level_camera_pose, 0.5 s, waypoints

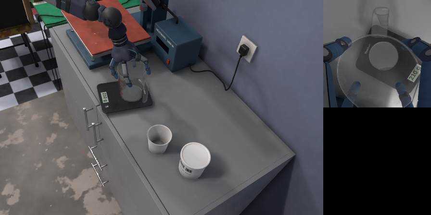R -35 818 839, 31 95 -10, -95 31 4, 118, tips 0 -68 147, 63 1 147, 0 67 146, -62 1 147. Base. Camera 955, 8 77 63, 99 -10 0
R491705460531595490405531504118t500500500i500500500m500500500r500500500 B500500500

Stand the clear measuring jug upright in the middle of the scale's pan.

R491705460531594490405532504121t500498501i501500500m500501500r499500500
